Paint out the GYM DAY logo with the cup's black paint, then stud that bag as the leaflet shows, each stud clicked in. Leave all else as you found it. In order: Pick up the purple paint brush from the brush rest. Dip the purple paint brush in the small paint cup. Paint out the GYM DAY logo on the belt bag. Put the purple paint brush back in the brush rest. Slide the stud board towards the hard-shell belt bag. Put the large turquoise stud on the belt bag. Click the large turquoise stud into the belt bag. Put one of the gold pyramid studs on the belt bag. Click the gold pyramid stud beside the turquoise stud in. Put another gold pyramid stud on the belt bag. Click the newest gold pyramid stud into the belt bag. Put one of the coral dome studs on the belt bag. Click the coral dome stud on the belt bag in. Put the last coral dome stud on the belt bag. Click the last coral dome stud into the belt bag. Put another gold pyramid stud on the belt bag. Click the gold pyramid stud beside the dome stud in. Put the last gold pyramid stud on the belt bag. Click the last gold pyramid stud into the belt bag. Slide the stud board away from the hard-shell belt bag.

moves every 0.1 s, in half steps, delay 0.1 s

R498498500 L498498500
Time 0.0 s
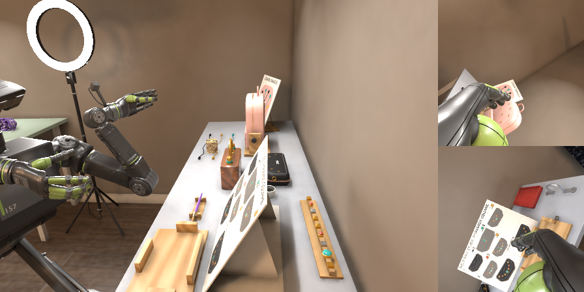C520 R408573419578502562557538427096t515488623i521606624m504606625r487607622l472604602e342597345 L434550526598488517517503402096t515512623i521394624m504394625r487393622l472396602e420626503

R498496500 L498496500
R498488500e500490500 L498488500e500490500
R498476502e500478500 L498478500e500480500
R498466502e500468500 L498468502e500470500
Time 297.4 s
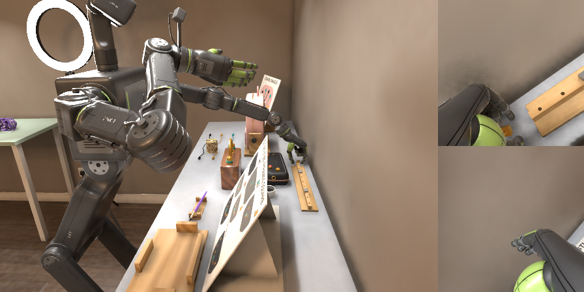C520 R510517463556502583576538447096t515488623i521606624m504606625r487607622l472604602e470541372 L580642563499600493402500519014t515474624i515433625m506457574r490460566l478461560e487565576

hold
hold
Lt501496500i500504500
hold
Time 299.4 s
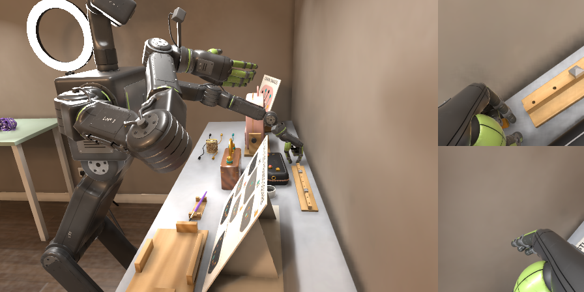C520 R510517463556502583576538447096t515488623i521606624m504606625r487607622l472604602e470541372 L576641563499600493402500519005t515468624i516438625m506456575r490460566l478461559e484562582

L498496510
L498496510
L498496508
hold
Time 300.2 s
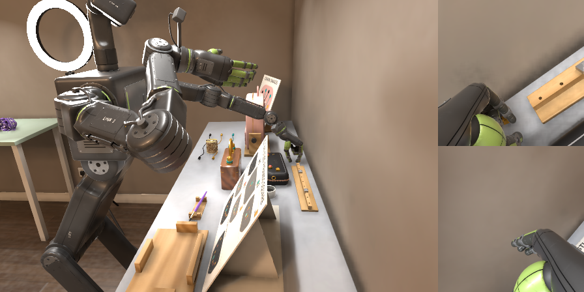C520 R510517463556502583576538447096t515488623i521606624m504606625r487607622l472604602e470541372 L577641565499600493402500519005t515468624i516438625m506456575r490460566l478461559e484562581

L498496500
L498496502
L498496502
L500496502
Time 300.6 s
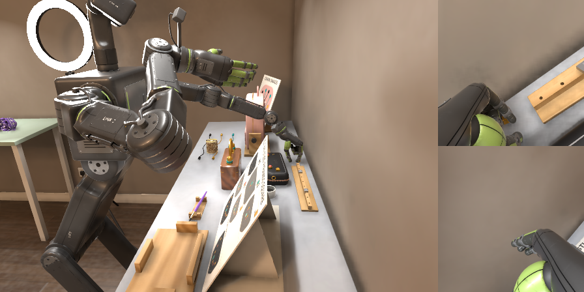C520 R510517463556502583576538447096t515488623i521606624m504606625r487607622l472604602e470541372 L577641566499600493402500519005t515468624i516438625m506456575r490460566l478461559e484562581

L500496502
hold
hold
L496496500
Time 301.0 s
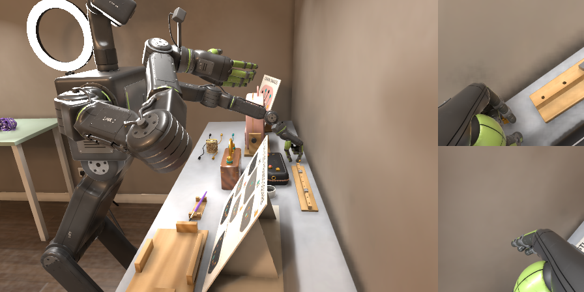C520 R510517463556502583576538447096t515488623i521606624m504606625r487607622l472604602e470541372 L577641566499600493402500519005t515468624i516438625m506456575r490460566l478461559e485563581

hold
hold
hold
hold
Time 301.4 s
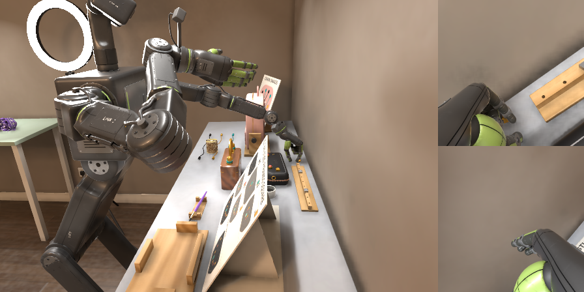C520 R510517463556502583576538447096t515488623i521606624m504606625r487607622l472604602e470541372 L577641567499600493402500519005t515468624i516438625m506456575r490460566l478461559e484563581

Lt500505500i499495500
Lt500506500i499494500
hold
hold
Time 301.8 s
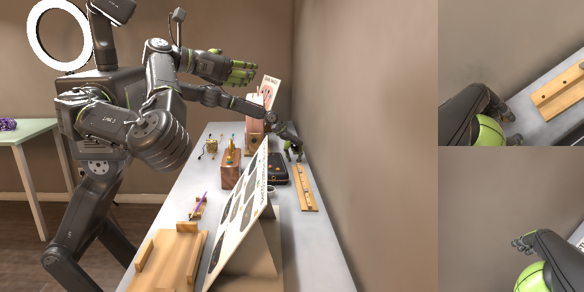C520 R510517463556502583576538447096t515488623i521606624m504606625r487607622l472604602e470541372 L577641567499600493402500519012t515473624i515434625m506456575r490460566l478461559e484563581

Li500499500
L494488492
L488480484
L490480486506500500500
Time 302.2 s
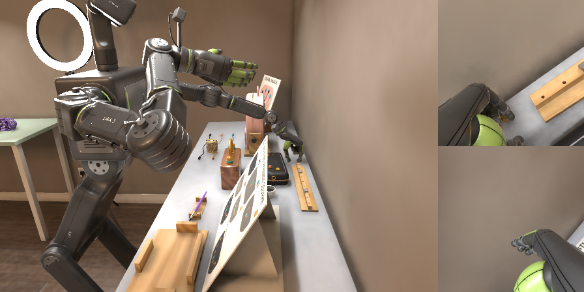C520 R510517463556502583576538447096t515488623i521606624m504606625r487607622l472604602e470541372 L577640566499600493402500519014t515474624i515433625m506457575r490460566l478461559e484562582

L496482492514500498500
L500484494516498496500
L500484494518498496500
L500486496518500496500e510476496
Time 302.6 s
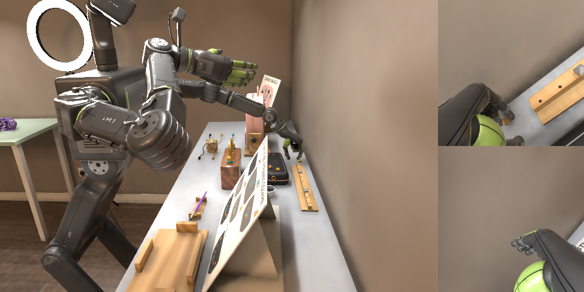C520 R510517463556502583576538447096t515488623i521606624m504606625r487607622l472604602e470541372 L576637565501600502402501518014t515474624i515433625m506457575r490460566l478461559e484556584

L502486496518500496500
L504490498518498496500
L508494500518498496500
L510496500518498496500
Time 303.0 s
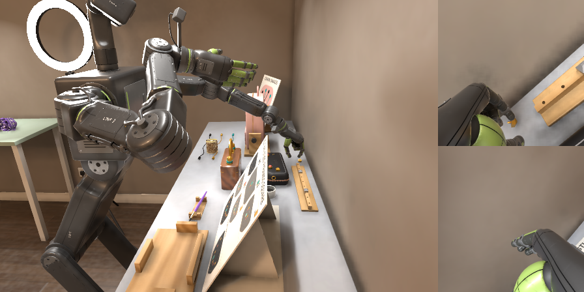C520 R510517463556502583576538447096t515488623i521606624m504606625r487607622l472604602e470541372 L577635565505599516402502518014t515474624i515433625m506457575r490460566l478461559e486553583

L510496502518498496500
L508496502518500496500
L508496502518500496500
L508496502516498496500
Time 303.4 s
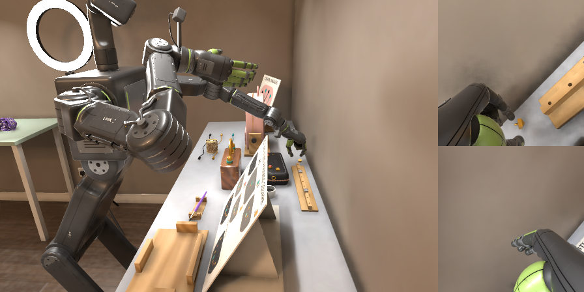C520 R510517463556502583576538447096t515488623i521606624m504606625r487607622l472604602e470541372 L580634566507596527402503518014t515474624i515433625m506457575r490460566l478461559e488553580

L506496502514498496500
L502496500508500498500
hold
hold
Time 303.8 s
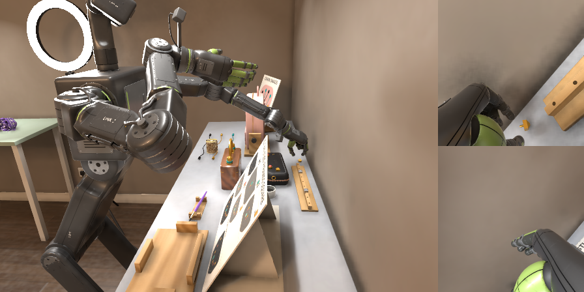C520 R510517463556502583576538447096t515488623i521606624m504606625r487607622l472604602e470541372 L582634567510593536402504517014t515474624i515433625m506457575r490460566l478461559e489554578

hold
hold
hold
L498498498
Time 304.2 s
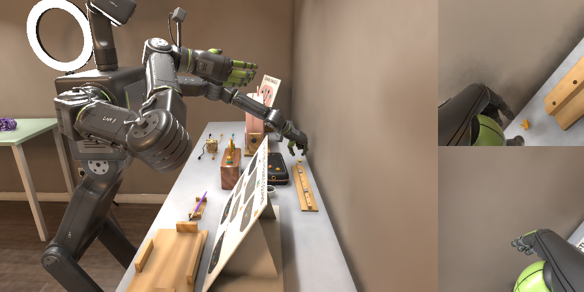C520 R510517463556502583576538447096t515488623i521606624m504606625r487607622l472604602e470541372 L582634567510593536402504517014t515474624i515433625m506457575r490460566l478461559e489554578

L498500498504504498500
L500502498508506498500
L500504498510508498500
L500504496512508498500
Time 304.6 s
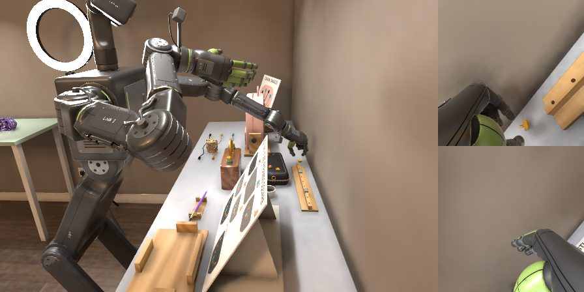C520 R510517463556502583576538447096t515488623i521606624m504606625r487607622l472604602e470541372 L582634567512591539402504520014t515474624i515433625m506457575r490460566l478461559e490555577

L498502496512508498500
L500502498510510496500
L500504498510510496500
L500504498510508498500
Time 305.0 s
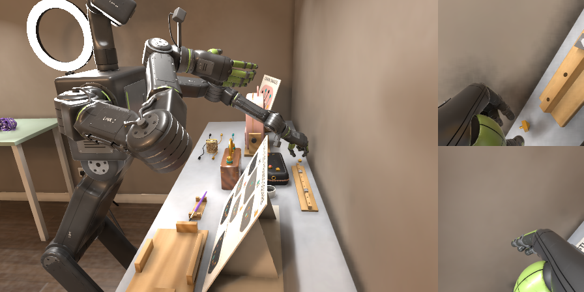C520 R510517463556502583576538447096t515488623i521606624m504606625r487607622l472604602e470541372 L583636567517587545404504528014t515474624i515433625m506457575r490460566l478461559e490556577

L500504498510508498500
L500502498510508496500
L498502498510506496500
L498502498508506498500
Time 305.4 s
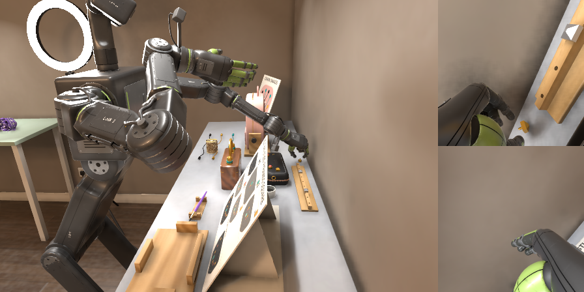C520 R510517463556502583576538447096t515488623i521606624m504606625r487607622l472604602e470541372 L584637567522583551406504534014t515474624i515433625m506457575r490460566l478461559e490557576

hold
hold
hold
hold
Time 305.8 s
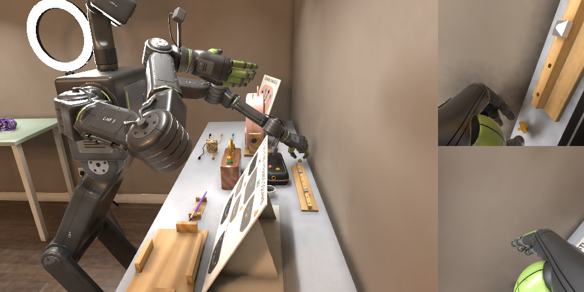C520 R510517463556502583576538447096t515488623i521606624m504606625r487607622l472604602e470541372 L584637567523582552407503536014t515474624i515433625m506457575r490460566l478461559e490557576

L498496500
hold
L498494500
hold
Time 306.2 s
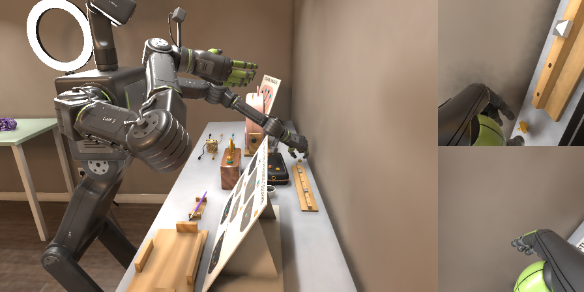C520 R510517463556502583576538447096t515488623i521606624m504606625r487607622l472604602e470541372 L584637567523582552407503536014t515474624i515433625m506457575r490460566l478461559e490557576

hold
hold
L498506498
L498514498
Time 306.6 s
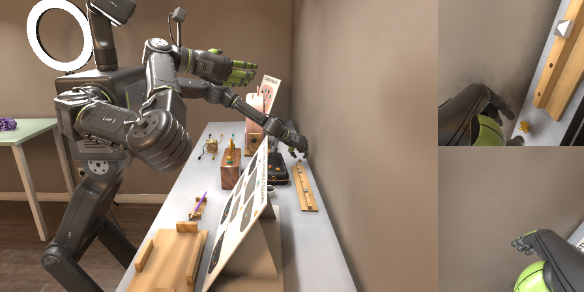C520 R510517463556502583576538447096t515488623i521606624m504606625r487607622l472604602e470541372 L584637567523582552407504536014t515474624i515433625m506457575r490460566l478461559e490557576

L498514498e508506486
L498512498
L498508498
L496508500
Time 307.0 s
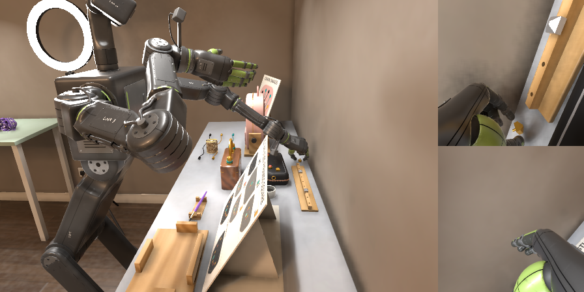C520 R510517463556502583576538447096t515488623i521606624m504606625r487607622l472604602e470541372 L584640567523582552407504536014t515474624i515433625m506457575r490460566l478461559e491558574

hold
hold
Lt501501500
hold
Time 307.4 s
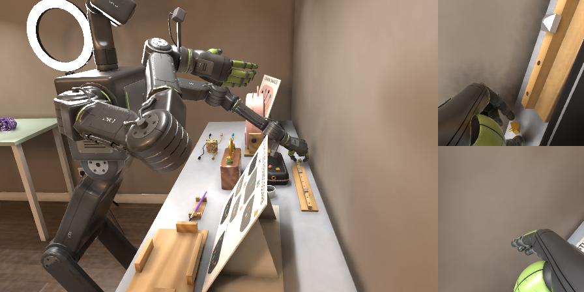C520 R510517463556502583576538448096t515488623i521606624m504606625r487607622l472604602e470541372 L584642567523582552407503536014t514473624i515433625m506457575r490460566l478461559e491559574

Lt501496500i500504500
L498500500
Li500504500
Lt501496500i500504500
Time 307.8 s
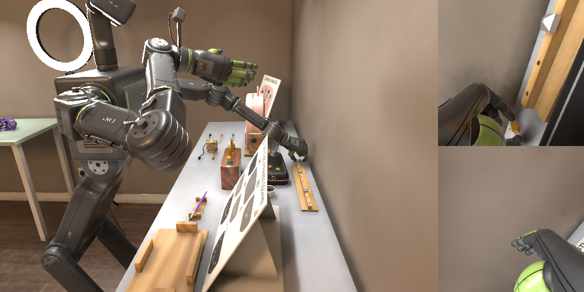C520 R510517463556502583576538448096t515488623i521606624m504606625r487607622l472604602e470541372 L584642567523582552407503536010t514471624i515436625m506457575r490460566l478461559e491559574

L500500498i500504500
Lt502496500i501505500
L498500498t502496500i501505500
Lt502495500i501505500
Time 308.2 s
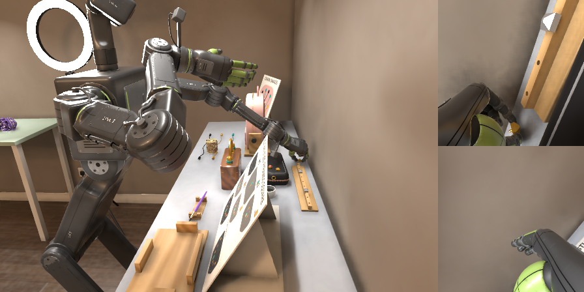C520 R510517463556502583576538448096t515488623i521606624m504606625r487607622l472604602e470541372 L584642567523582552407503536005t513469624i516440626m506457575r490460566l478461559e491559573

L498498498t502497499i500503499m500500499
L496484498t502493498i501507497m500500498r500500498l501500499
L496466498t503489496i502511495m500500497r500500497l501500497
L494456498496500502500t501492498i501507498m500500497r500500497
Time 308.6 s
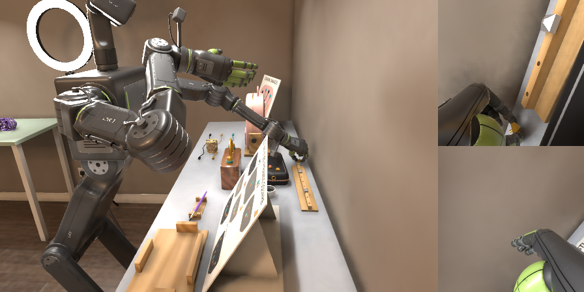C520 R510517463556502583576538447096t515488623i521606624m504606625r487607622l472604602e470541372 L584641567523582552407503536004t514468624i516442626m506456574r490460565l479461559e491559574

L490458494488498504500t501496499i501504499m500500497r500500497l501500497
L484460488478494508500m500500497r500500497
L478460482470492510500t500496499m500500497l500499498
L474458480464492514500t500495499m500500497r500499498
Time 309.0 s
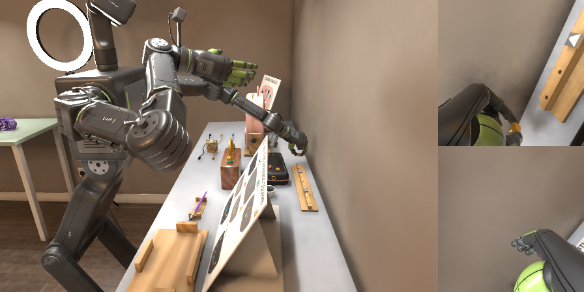C520 R510517463556502583576538447096t515488623i521606624m504606625r487607622l472604602e470541372 L582633565519587545406503533004t514468624i516441625m507456570r490460561l479461555e489553579

L472458480462492515500l500499499e486466524
L472460474460492513500i500506498m500500498
L470470470458494513500t501493498i501507498r500499499l500499499
L468478468458494511500t501492498i501508498m500499498r500499498l500499498
